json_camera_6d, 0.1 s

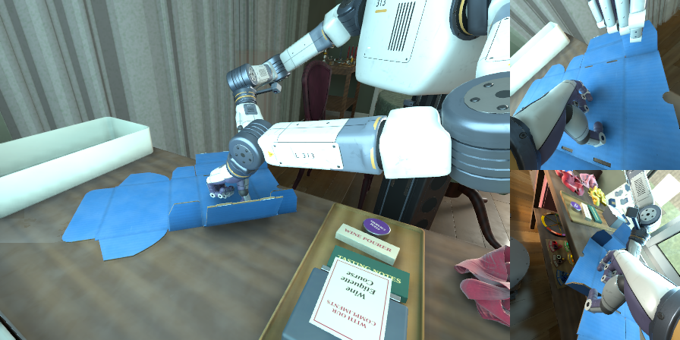R 4 -50 747, 0 93 38, 26 37 -89, 24, tips 15 22 105, 16 78 108, 6 44 74, -10 40 66, -22 39 60. L -49 76 644, 8 84 54, 71 33 -62, 30, tips 15 -16 107, 16 -78 107, 6 -44 74, -10 -40 66, -22 -39 60. Camera 1099, 2 -88 -47
{"right": {"position": [0.004, -0.050, 0.747], "rotation": [0.966, -0.097, 0.239, 0.258, 0.366, -0.894], "gripper": 0.024, "thumb": [0.015, 0.022, 0.105], "index": [0.016, 0.078, 0.108], "middle": [0.006, 0.044, 0.074], "ring": [-0.010, 0.040, 0.066], "little": [-0.022, 0.039, 0.060]}, "left": {"position": [-0.049, 0.076, 0.644], "rotation": [0.696, -0.437, 0.570, 0.713, 0.331, -0.618], "gripper": 0.030, "thumb": [0.015, -0.016, 0.107], "index": [0.016, -0.078, 0.107], "middle": [0.006, -0.044, 0.074], "ring": [-0.010, -0.040, 0.066], "little": [-0.022, -0.039, 0.060]}}

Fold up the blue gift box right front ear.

{"right": {"position": [0.007, -0.035, 0.727], "rotation": [0.966, -0.106, 0.234, 0.257, 0.359, -0.897], "gripper": 0.026, "thumb": [0.013, 0.019, 0.105], "index": [0.016, 0.078, 0.108], "middle": [0.006, 0.044, 0.074], "ring": [-0.010, 0.040, 0.066], "little": [-0.022, 0.039, 0.060]}, "left": {"position": [-0.050, 0.089, 0.651], "rotation": [0.701, -0.442, 0.560, 0.709, 0.340, -0.618], "gripper": 0.030, "thumb": [0.013, -0.015, 0.108], "index": [0.016, -0.078, 0.107], "middle": [0.006, -0.044, 0.074], "ring": [-0.010, -0.040, 0.066], "little": [-0.021, -0.039, 0.060]}}
